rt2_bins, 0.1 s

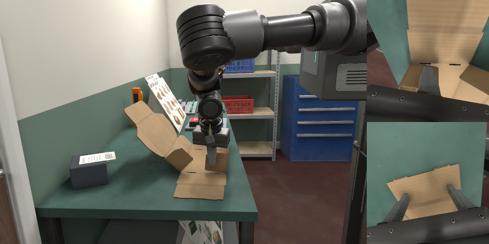R 493 -219 16, 0 18 -98, -100 -3 0, 85. L 437 142 53, 1 -24 -97, 99 -12 4, 0. Base. Camera 329 951 396, 24 -94 -24, -97 -23 -4

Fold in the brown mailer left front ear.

0 128 128 128 128 128 128 59 124 118 126 126 130 136 255 128 128 128
